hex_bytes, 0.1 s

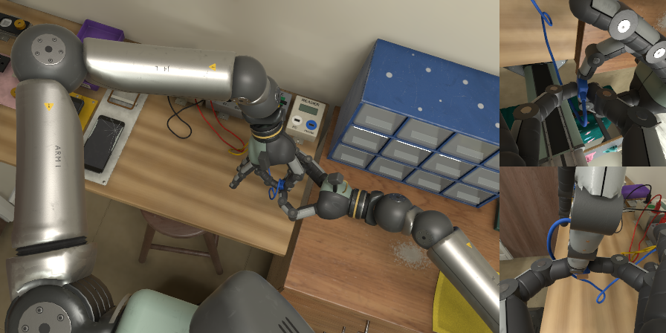R 147 956 345, -92 25 31, 32 0 95, 11, tips 0 -17 128, 23 79 145, 0 12 130, -23 77 145. L 147 940 343, 30 88 -36, 89 -39 -22, 4, tips 0 11 144, 23 -100 132, 0 -11 146, -23 -99 132. Base. Camera 1126, 8 92 37, 100 -9 0

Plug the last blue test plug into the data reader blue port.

800800800800800800FFF8007CD80D80080080080084081B800800800800800800800800800FFF80080080080082382280080080080082081B800800800
